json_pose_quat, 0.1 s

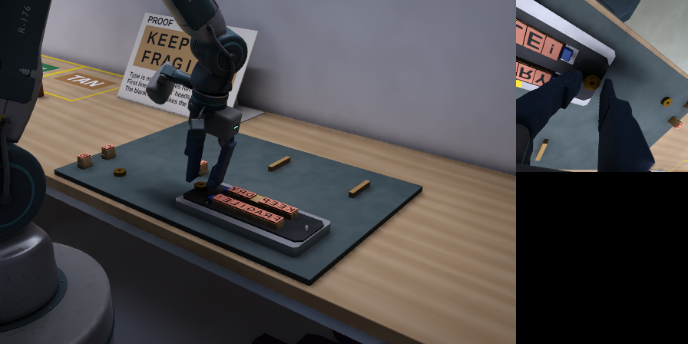R 435 27 63, -5 21 -98, -26 94 21, 30. Base. Camera -260 -699 523, 70 58 -41, 64 -77 1
{"arm": {"position": [0.435, 0.027, 0.063], "rotation": [0.014, 0.131, -0.986, -0.107], "gripper": 0.030}, "base": [0.000, 0.000, 0.000]}

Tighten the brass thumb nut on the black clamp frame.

{"arm": {"position": [0.429, 0.025, 0.063], "rotation": [0.044, 0.366, -0.924, -0.103]}}
